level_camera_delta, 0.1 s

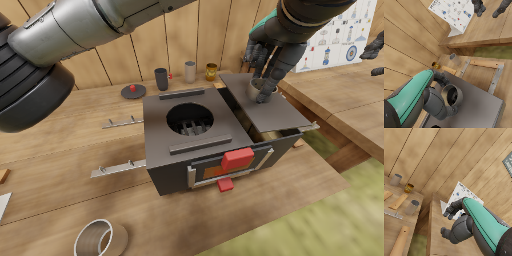R 396 119 303, -4 89 46, -5 -46 89, 26, tips 14 26 124, 24 67 126, 7 67 125, -10 40 66, -21 39 60. L 146 154 254, -8 100 2, -26 0 -96, 47, tips 14 -11 124, 24 -74 125, 6 -72 126, -11 -43 56, -22 -42 51. Base. Head -3 23. Camera 385, 2 75 66, 100 -2 0

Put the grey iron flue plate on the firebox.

R500500500500500500501t500500500i500500500m500500500r500500500l500500499 L500502500500500500485t503459489i498522494m500520492r500500500l500500500 B500500500
